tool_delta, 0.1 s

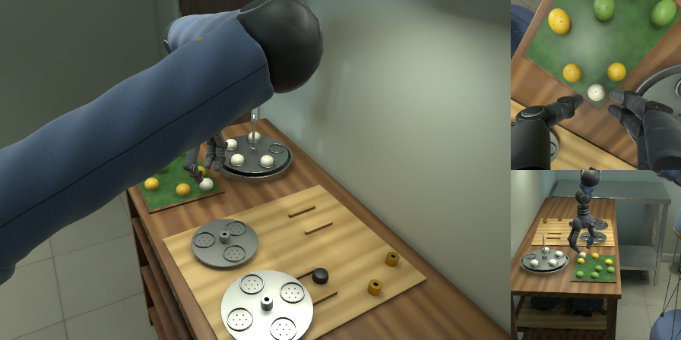R -113 642 921, 2 100 1, 46 -1 89, 44, tips 0 -34 176, 15 32 178, -15 33 178. Base. Camera 710, 2 57 82, 100 -3 0

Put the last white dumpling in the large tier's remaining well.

R501499505501501500501t500500500i500499500m500500500 B500500500
